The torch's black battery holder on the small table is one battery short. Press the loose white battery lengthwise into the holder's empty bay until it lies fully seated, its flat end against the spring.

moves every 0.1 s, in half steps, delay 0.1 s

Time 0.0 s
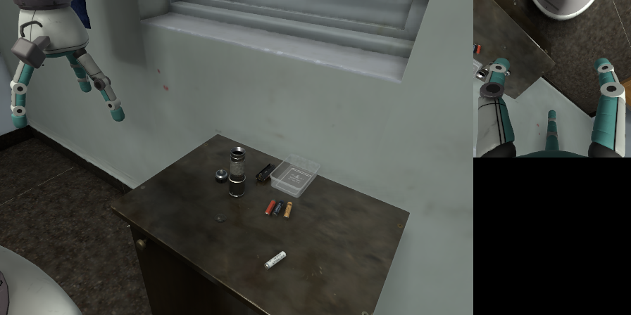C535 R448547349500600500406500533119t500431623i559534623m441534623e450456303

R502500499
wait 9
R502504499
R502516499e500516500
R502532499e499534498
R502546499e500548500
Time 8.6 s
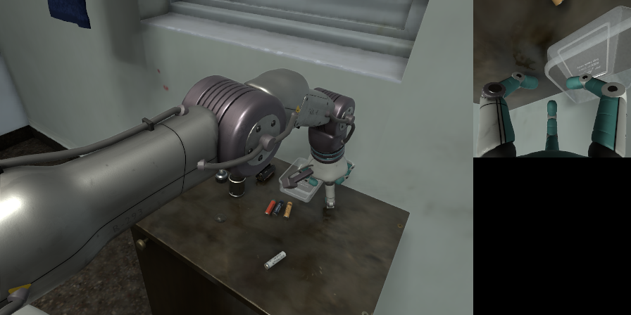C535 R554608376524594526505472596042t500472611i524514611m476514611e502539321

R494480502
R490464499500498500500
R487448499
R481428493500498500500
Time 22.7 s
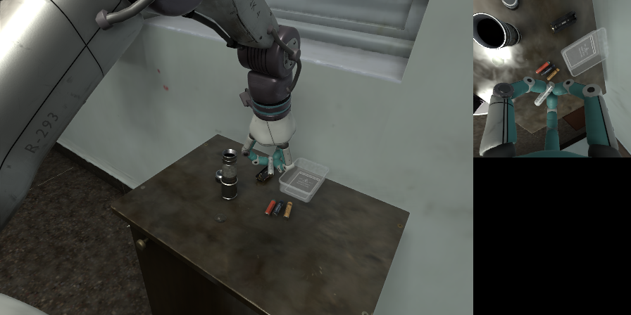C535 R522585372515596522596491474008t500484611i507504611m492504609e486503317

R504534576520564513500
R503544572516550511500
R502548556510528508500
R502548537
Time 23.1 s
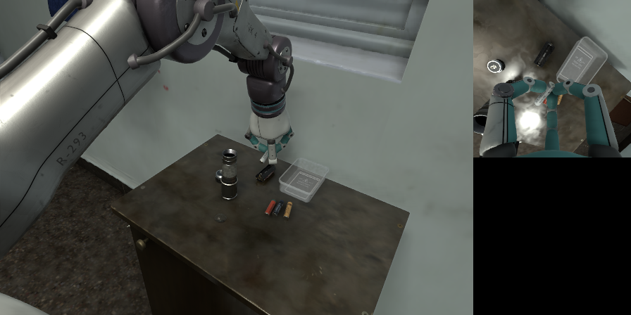C535 R523592385516595526582502443008t500484611i507504611m492504609e487516326

R502540518503502501500
R500532507
R500518500
hold
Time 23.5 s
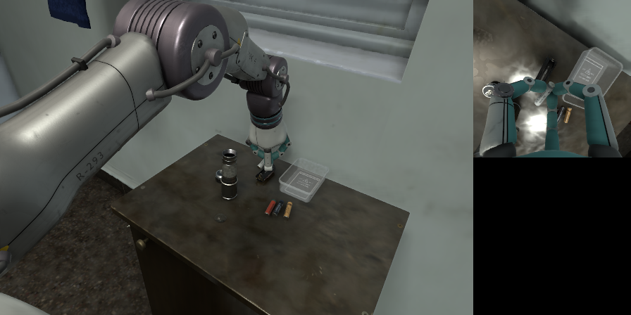C535 R523599389516595527580503441008t500484611i507504611m492504609e488522328

hold
hold
R503500505t500506497i493496495m503498498
R505504511502498499500
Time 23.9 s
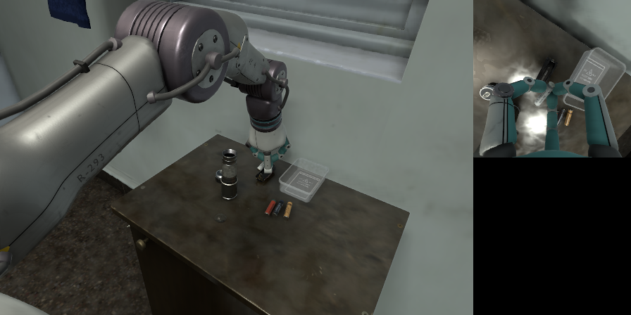C535 R523600389516595527581503441008t500484611i506504611m492504609e488523328

R508508516t500507496i492495494m504498497
R509508518m503498498
R509510518500498500500
R508512516i493496495
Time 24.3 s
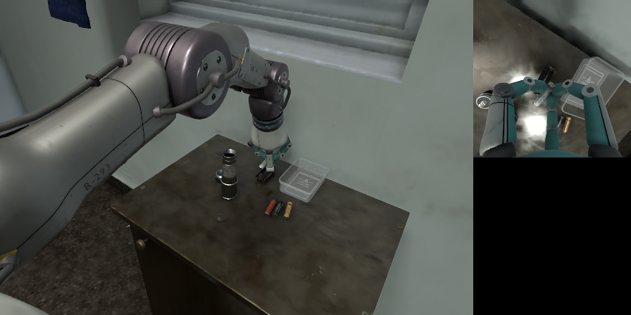C535 R525602393516595528582503442006t500484611i505503610m493504608e489530330

R505514511
R502512503502498499500
R500510500
R499506498
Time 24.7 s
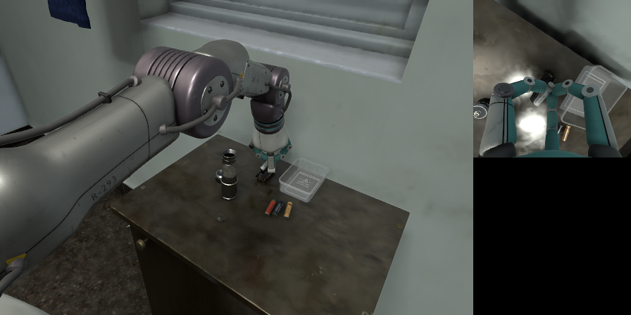C535 R526605394517595528582503443006t500484611i505503611m493504608e489534331

R498506497
R498504494
R498502494
R498502494
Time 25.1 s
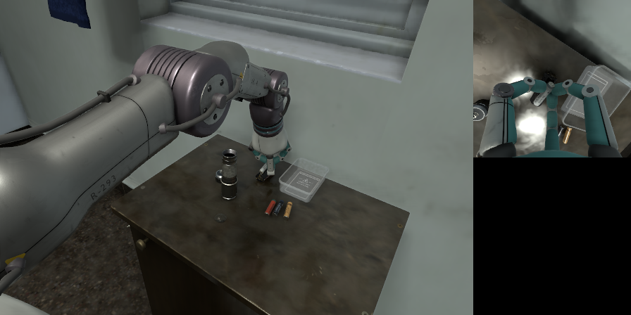C535 R525606394517594528582503443006t500484611i505503611m493504608e489534330

R498502497
R497504495498500501500
R497504495497500502500
R496502493495500503500
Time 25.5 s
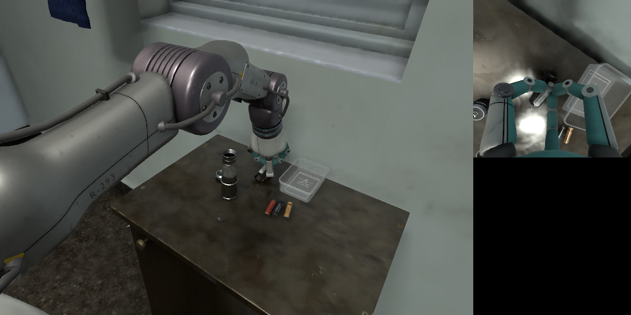C535 R525606393516595527582503443006t500484611i506503611m493504608e489534331

R497502492493500504500
R496502491493500504500
R496502491493500504500
R496500493495500503500t500505497i495497496m502498498
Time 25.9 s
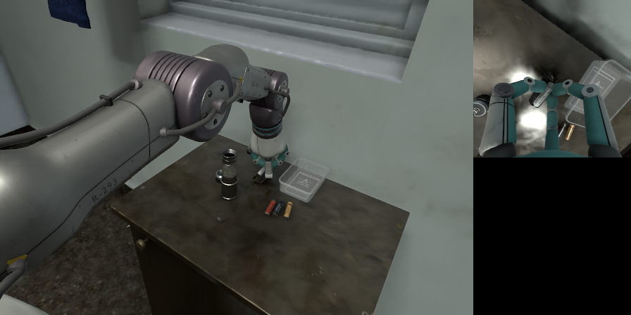C535 R524607392513597522582502443006t500484611i506503611m493504608e489536331

Rt500502499i498499499m501499500
Rt500499500i501500500m499501500
Rt500497500i503502500m497502500
Rt500496500i504502500m495503500
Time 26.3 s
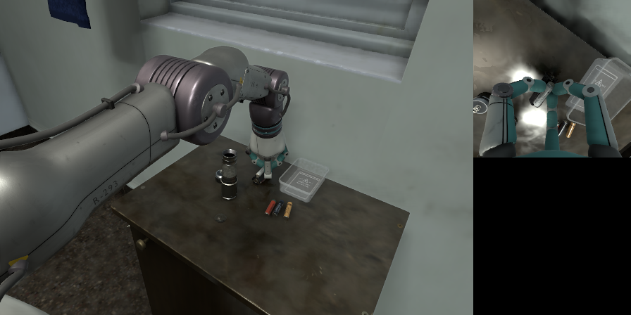C535 R523607391513597522582502443009t500482612i507504611m493504608e489537331

hold
Ri503502500
Rt500502500i505503500m497502502
Ri505503500m497502502
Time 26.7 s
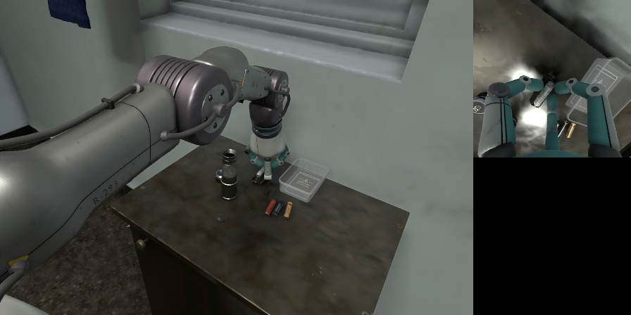C535 R523607391513597522582502443017t500480612i511506611m488507609e489537331

R501494497t500503500
R499488498m498501501
R498484497498502501500
R495482496497502502500t500506500i496498500m503498501
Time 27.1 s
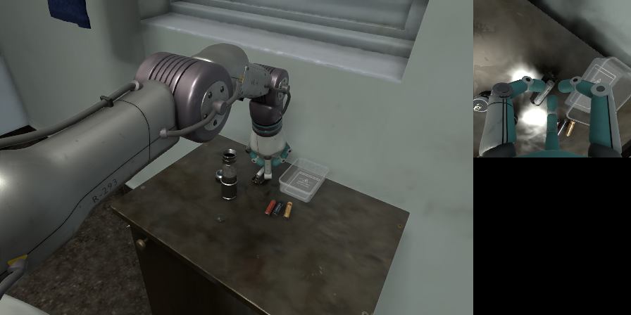C535 R523605391512597521582502442020t500483612i515508611m486508610e489536331

R494486494497504502500
R494492494497504502500
Rt500505500i496497500m504497500
R499500498498500501500t500505500i496498500m504497500
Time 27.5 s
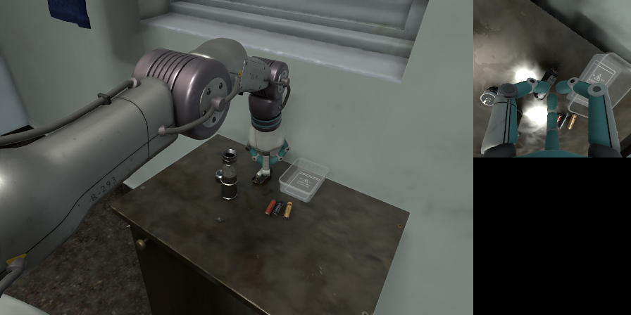C535 R522604391511598519580502441011t500489612i511506611m489506611e489535331

Ri496498500m505497500
Rt500505500i496497500m505497500
Rt500505500i496497500m505497500
Ri496497500
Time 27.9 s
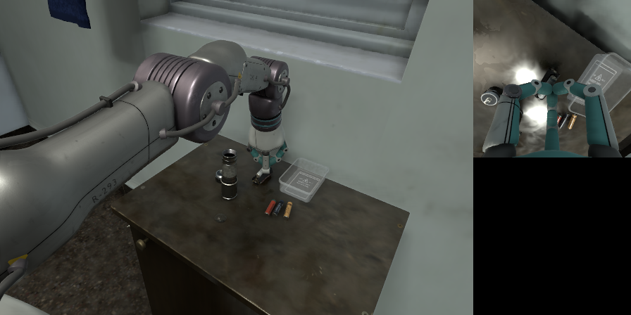C535 R522604391511598519581502441000t500494613i506504612m494503613e488536331

Rt500502498i498499498m503498498
R498500497t500504497i496497497m505497496
R496506493
R494510494t500505497
R496510493
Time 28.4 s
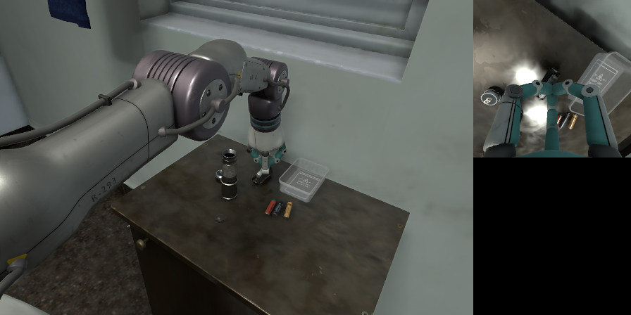C535 R522605390511598519581502441000t500494612i505503612m494503612e488535331

R497512495t500507496i493496495m508495494
R500514496t500512491i486492488m515491487
R499516498t500516486i481489480m520488479
R501516497
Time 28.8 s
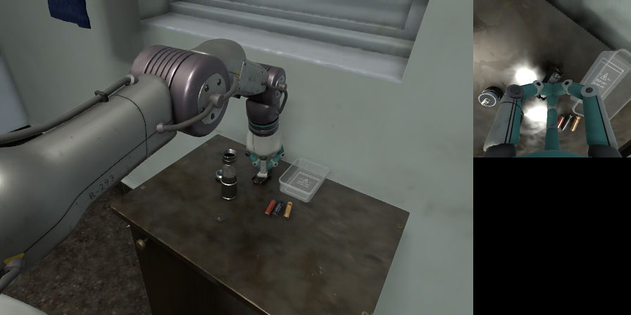C535 R521606390511598519581503441000t500496611i505503611m495503611e488534331

hold
hold
R500508500
R500500500
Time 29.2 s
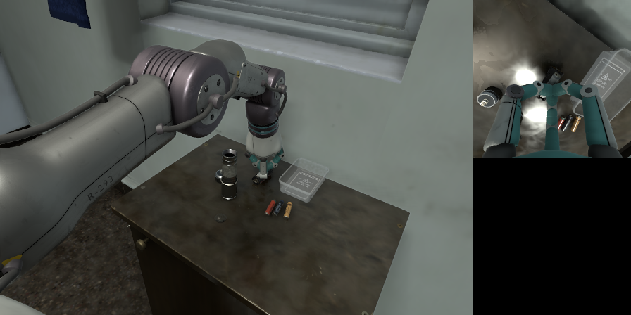C535 R521606389511597519581503441000t500496611i505503611m495503611e488534331

R502492499
R502486499
R501480497500504500500
R501478497501508502500
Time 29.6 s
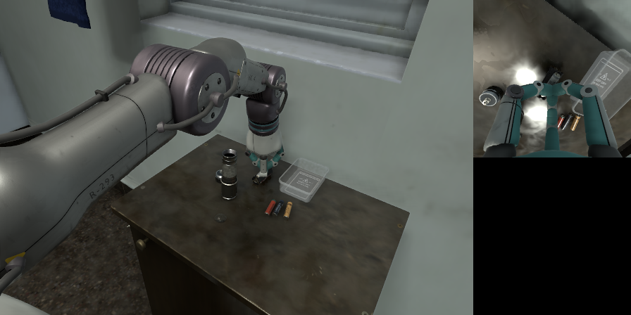C535 R521604390511598519580503440000t500496611i505503611m495503611e488533331

R502480496502514503500t500512492i484491486m516491485
R502488496502522503500t500496504i500500502m501500501
R502494496502528506500t500476511i522513510m478513510
R502496496502530506500t500466511i529517510m468518511
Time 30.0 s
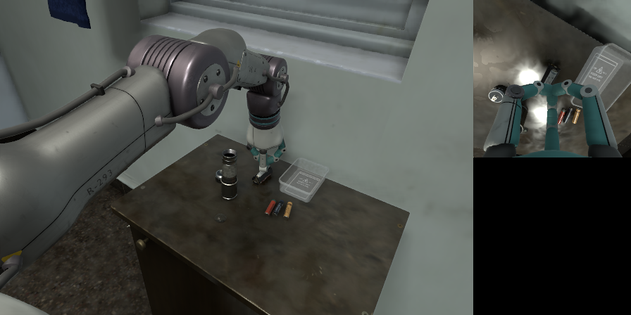C535 R521602389511598519573505432000t500494613i505503612m495503613e488531330

R504496495503530505500t500469507i529517508
R504496495503530505500t500481502i518511504
R502496496502530506500
R502498496502530506500
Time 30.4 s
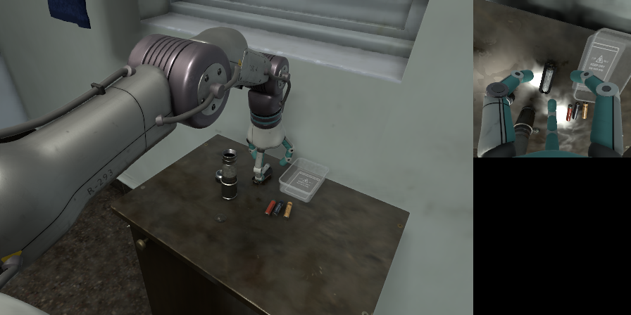C535 R522601389510598518557509418066t500461623i534520623m465520623e488532330

R504498495502530506500t500498500
R504498495503530505500
R504498495503530505500
R504498495503530505500
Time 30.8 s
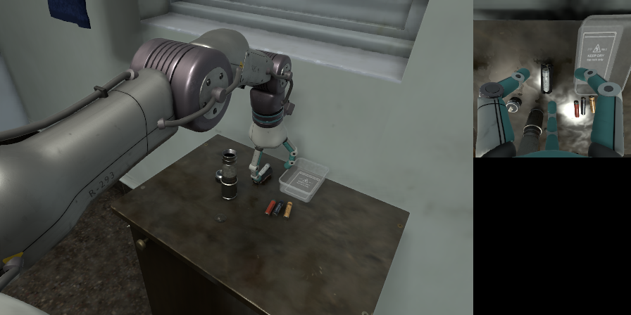C535 R522601388510598517535513407070t500458623i536521623m464521623e489532330

R504498495502530506500
R504500495502530506500
R506500494502530506500
R506498494503530505500
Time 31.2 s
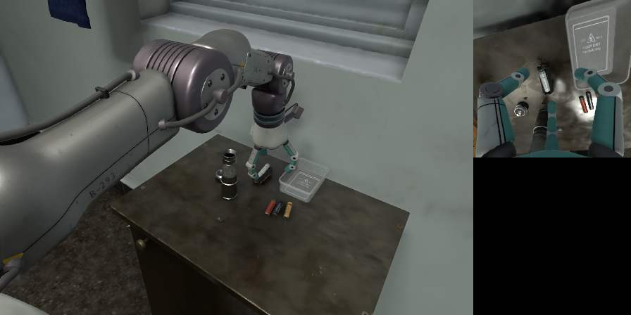C535 R523601387510598516514515402070t500458623i536521623m464521623e489533330

R506498494503530505500
R506498494503528505500
R503498493500524504500
R502498496500516504500
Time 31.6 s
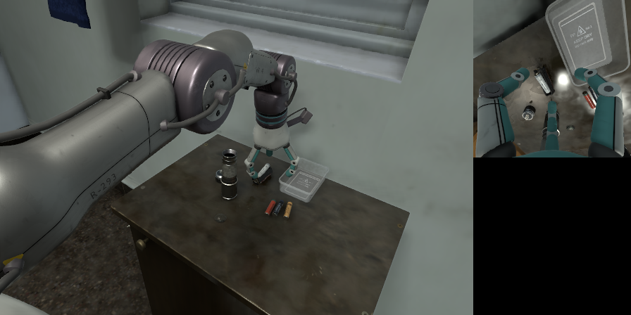C535 R524601387510598516494516401070t500458623i536521623m464521623e490532330

R502498496501510502500
hold
hold
hold
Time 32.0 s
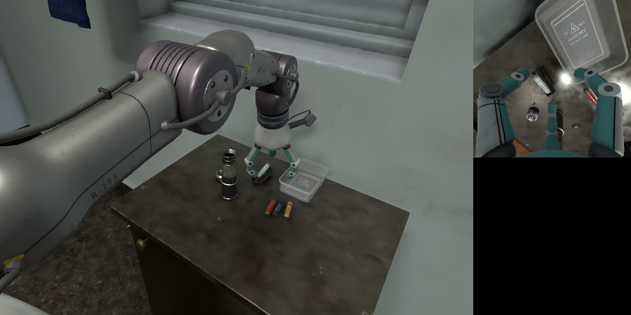C535 R524601386510598516490517402070t500458623i536521623m464521623e490532329

R499508498500498500500
R497516499
R497520499500498500500
R499518498
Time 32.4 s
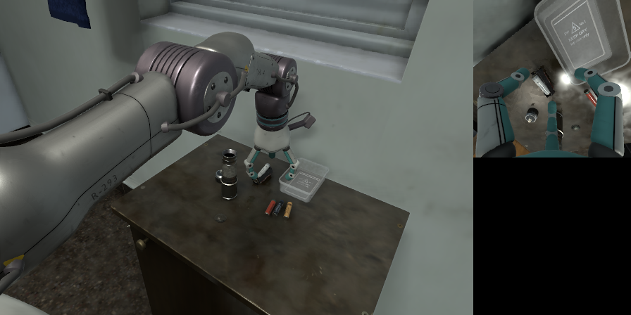C535 R524603386510598516491516402070t500458623i536521623m464521623e490534330

R501516497
R501514497t500501499
R501510497t500505499i494496499m507496499
Rt500502498i499499498m501499498
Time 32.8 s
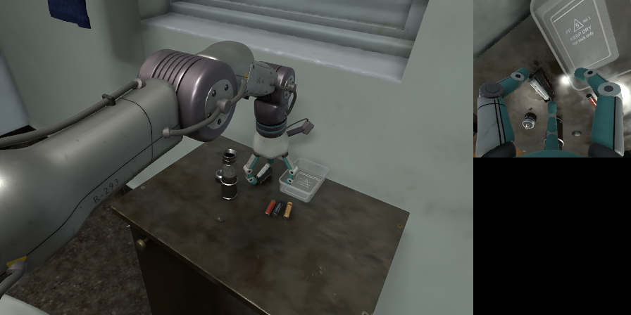C535 R524606386510598515491516402070t500458623i536521623m464521623e490535330

Rt500506500i492496499m508496499
R500500500t500498500i502501500m498501500
Rt500505499i494496499m506496499
Rt500513496i484491494m516491494
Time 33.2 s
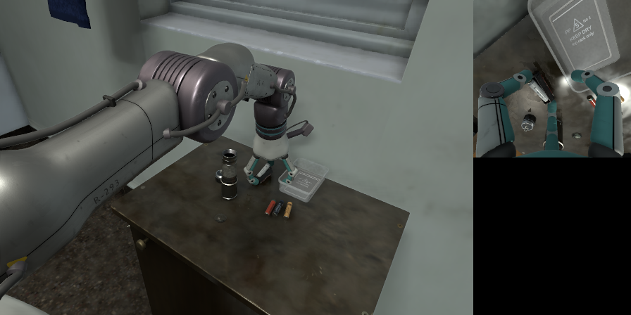C535 R524607386510598516491516402061t500462622i532518622m468519622e490536330

Rt500523493i473484488m527484488
Rt500522493m526485488
Rt500521490i485492487m525486483
R501500497t500517488i500500492m520489482
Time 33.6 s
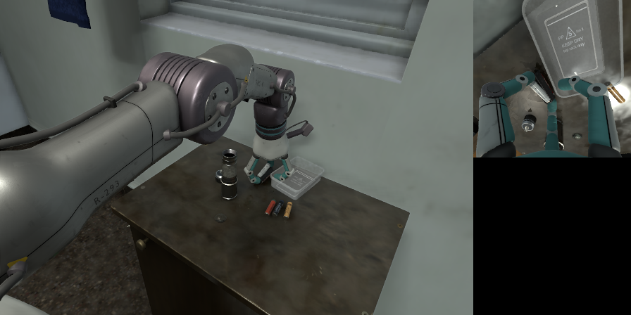C535 R524607386510598516491516402036t500466620i507504611m472516620e490536330

Rt500510496i503502499m511493493
Rt500500502i504503507m500500502
Rt500499505i504502507m499500506
Ri502501504m500500505
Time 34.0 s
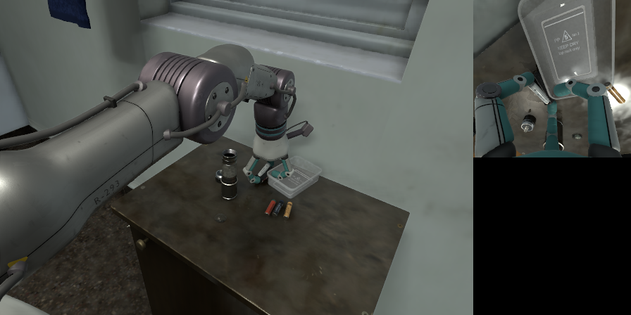C535 R524606386510598516491517402041t500465621i510506612m470517620e490535330

Rt500500501m501499502
Rt500496502i502501500m500500502
Rt500497500i503502500m499500501
Rt500488501i495497497m499501499
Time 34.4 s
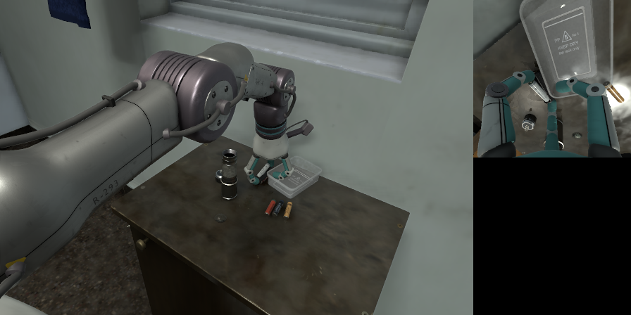C535 R524606386510598516491517402045t500463623i512507613m469518623e490535330

Rt500488501i491495495m504498498
Rt500494500i487492494m507496494
Ri493496498m505497496
R501496497t500504498i509505507m499500498
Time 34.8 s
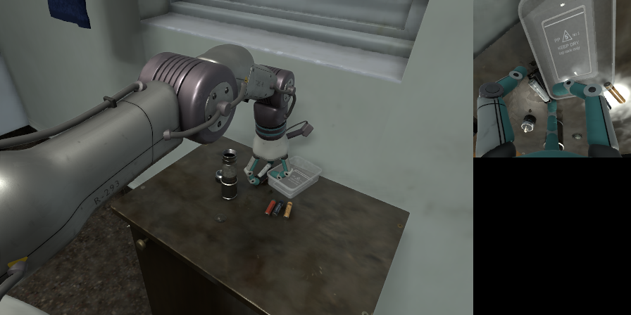C535 R524607386510598516491516402039t500455623i502501608m474515619e490536330

R501492497t500504498i527516512m493504502
R499488498t500504498i532518511m491505502
R499484498m493504502
R500482500
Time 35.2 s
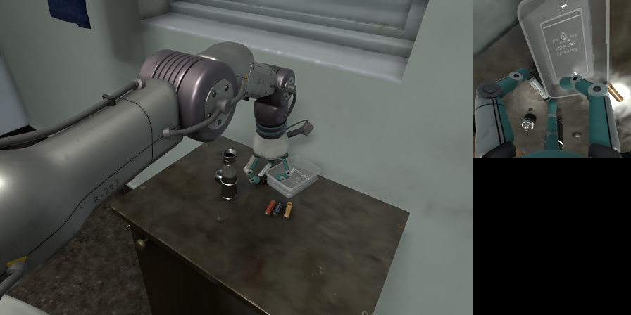C535 R524605386510598516491516402063t500459621i530517621m466519621e490534330

R502480499
R501478497
R501482497
hold
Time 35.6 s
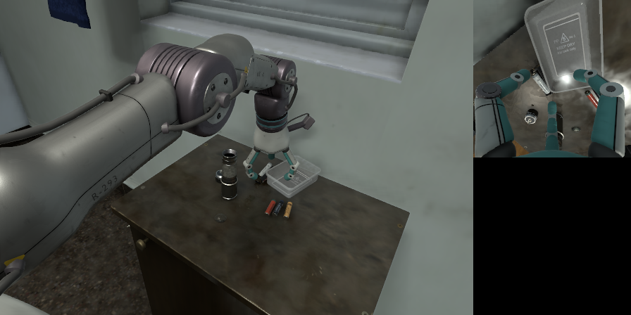C535 R524601386510598516491516402067t500460621i535520621m465520621e490532329

hold
hold
R504488495500498500500t500505497i490494490m510494490
R513478491499494498500t500511492
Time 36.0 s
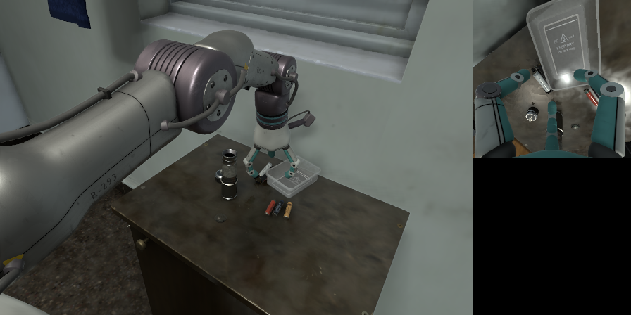C535 R525600386510598515492516402058t500462620i530517617m470517617e490532329

R530476483500478496500t500512490i491495491m509495491
R544482476498460489500t500508496i500500501m500500501
R552490474496444486500t500505498i492496497m508495497
R550500475495432484500t500497501i499500499m501499499
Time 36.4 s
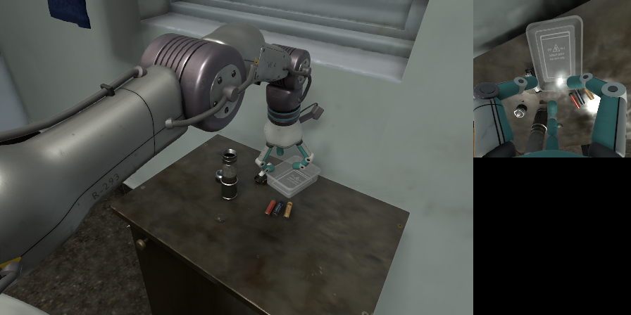C535 R532597383512598517516515402044t500473613i525514613m475515613e493530327

R544508476494428483500t500497498
R536514479494426483500t500499498
R533520481494426483500t500501499i497498498m503498498
R528530484492430484500t500506499i490494495m510494495
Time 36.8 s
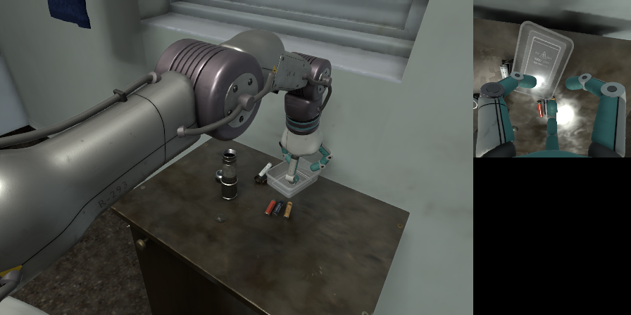C535 R540600379515597518563505423042t500471612i523513611m477513611e497531324

R525538487494452487500t500499500i498499500m502499500
R519544488497474492500t500500499i504502502m496502502
R513536491t500499500
R511522491
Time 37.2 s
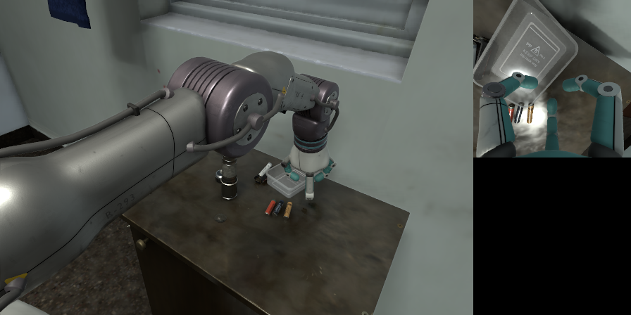C535 R544608377516597519580499440039t500472611i522513611m478513611e499536323

R511508491m498501500
R511502488
R513500487
R513498487500500500500
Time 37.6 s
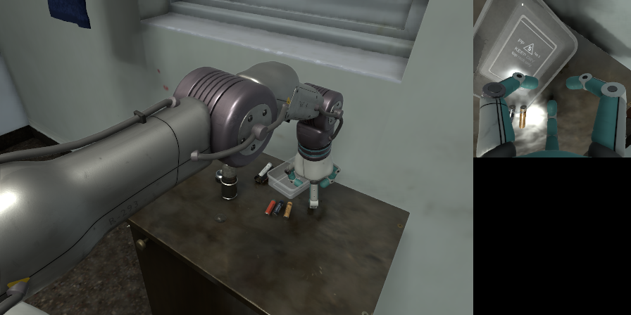C535 R546609375517597519579498439042t500472611i524514611m476514611e501537322

R511498488
R512498490500500500500
R511498491
R507498493
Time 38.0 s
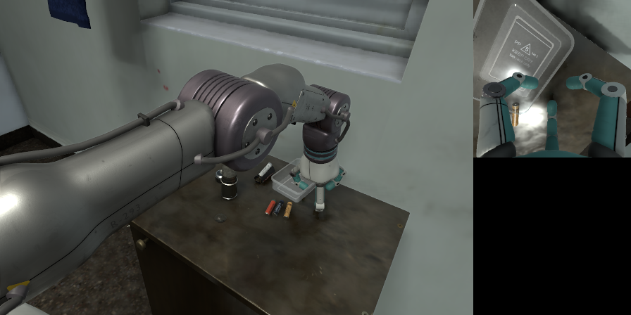C535 R549609373517597518579498439042t500472611i524514611m476514611e502538321

hold
hold
hold
R497494499500500500500
R497486502
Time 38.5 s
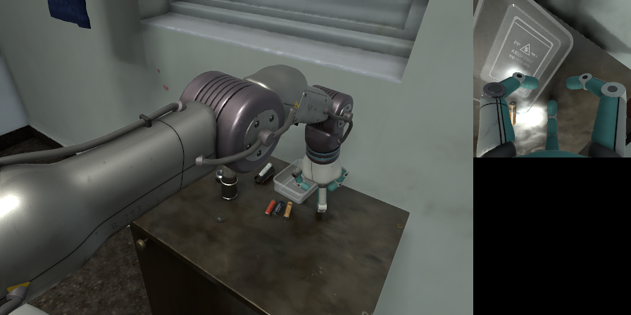C535 R549609373517597518579498439042t500472611i524514611m476514611e502538321

R493474504500498500500
R488464508t500506500i496497500m504498500
R478460514
R471462521501500502500m504498500
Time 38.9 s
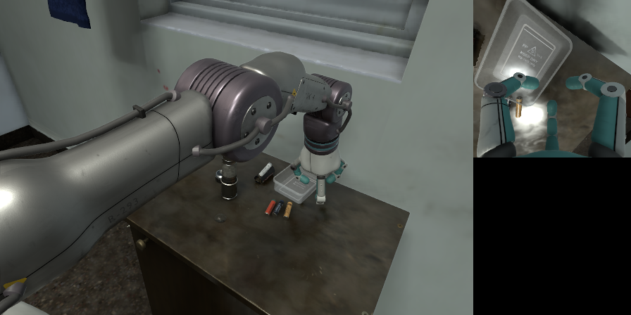C535 R546601375516597519580498440034t500477611i521512611m479512611e500533322

R462470527501500502500t500503500i496497500m504498500
R457478530504502502500i496497500m504498500
R454486532t500502500i496497500m504498500
R452492533t500503500i496497500m504498500
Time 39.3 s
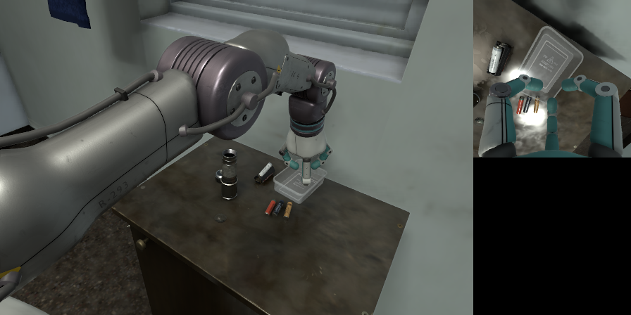C535 R538598380516597520580500439027t500479611i517510611m482510611e496529325

R452500536502500503500t500503500i496497500m504498500
R452504536t500503500i496497500m504498500
R452508533502500503500t500504500i495497500m504498500
R456512531t500504500i495497500m504498500
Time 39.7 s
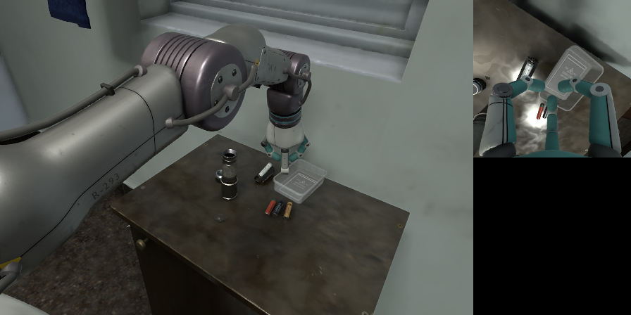C535 R529598388514597521580502439018t500483612i513507611m486508611e491530328

R466518524503498501500t500504500i495497500m504498500
R476522518t500504500i495497500m504498500
R488520508t500504500i495497500m504497500
R495514503t500505500i495497500m504497500
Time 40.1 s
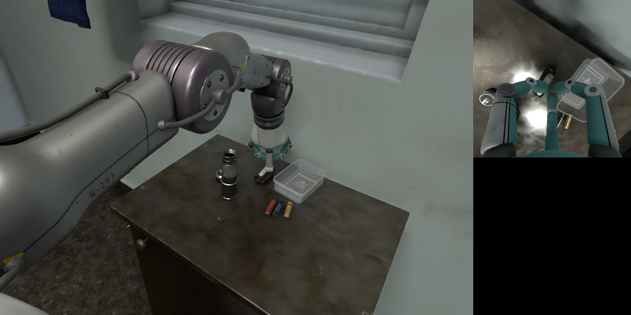C535 R524603392513597522580503440007t500488612i507504612m491505611e489533330

Rt500505500i495497500m504497500
R499502498t500505500m505497500
Rt500505499i498499499
Rt500502499i497498498m502499499
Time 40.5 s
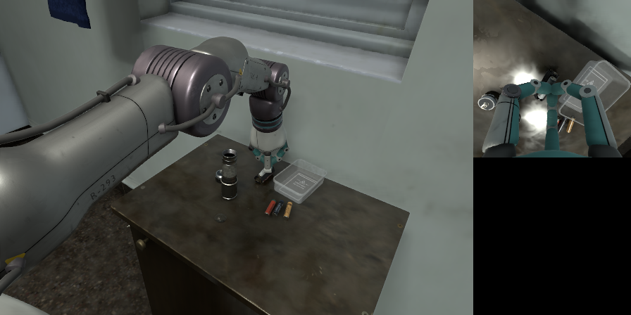C535 R523604392513597523580503440000t500493612i504503613m494504612e489534331

Rt500503497i495497496m504497496
R501502497
R502506499t500503498
R502510499
R500510500
R499510498
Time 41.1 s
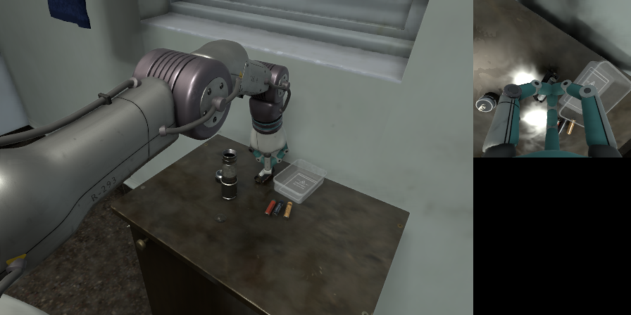C535 R524605392513597523580503440000t500493611i504502612m494503611e489536331

R499512498t500505497i492496494m507496495
R501516497t500511492i486492487m514492488
R501516497t500515487i480489478m519489480
R501514497
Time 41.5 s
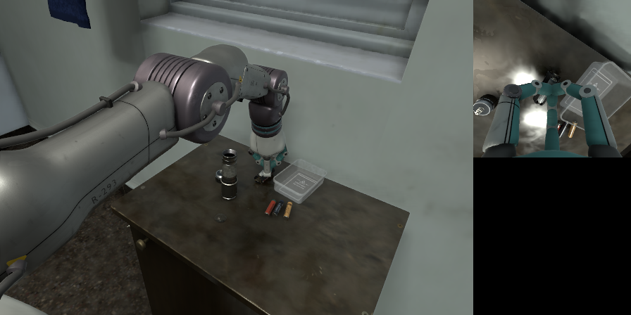C535 R524607392513596523580503440000t500494610i503502611m495503611e489537331

R499514498i481489480
R499516498t500514489
hold
R501516497498500501500
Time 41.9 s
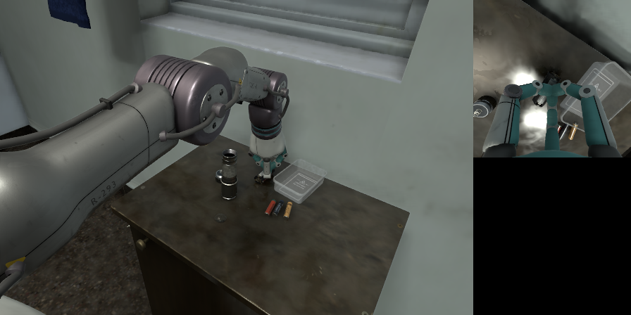C535 R523607392513596523580503440000t500495610i503502611m495503610e489537331

hold
hold
R499506498
R499494498
R502476499
